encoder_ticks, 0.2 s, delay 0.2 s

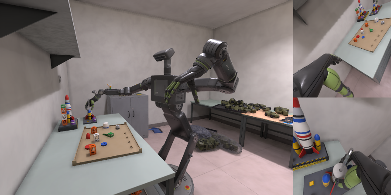R joints 35 65 -20 56 60 -52 42, 529 -665 122, 29 24 -93, 57 -82 -3, 45, tips 15 15 124, 24 76 125, 7 75 125, -10 42 56, -22 42 51. L joints 104 80 -75 73 111 -90 -41, 442 499 365, 1 -1 -100, -76 65 -1, 96, tips 15 12 123, 21 -106 124, 4 -106 125, -13 -107 122, -28 -104 102. Torso joints 443. Base. Camera 873 838 459, -59 -79 -15, -80 60 0
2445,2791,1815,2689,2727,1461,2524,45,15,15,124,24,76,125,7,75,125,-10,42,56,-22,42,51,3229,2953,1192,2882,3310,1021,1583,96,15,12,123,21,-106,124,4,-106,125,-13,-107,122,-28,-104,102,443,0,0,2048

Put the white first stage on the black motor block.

2446,2790,1815,2688,2727,1458,2524,43,15,14,124,24,77,125,6,76,125,-10,41,56,-21,42,51,3229,2953,1192,2882,3310,1021,1583,96,15,12,123,21,-106,124,4,-106,125,-13,-107,122,-28,-104,102,443,0,0,2048
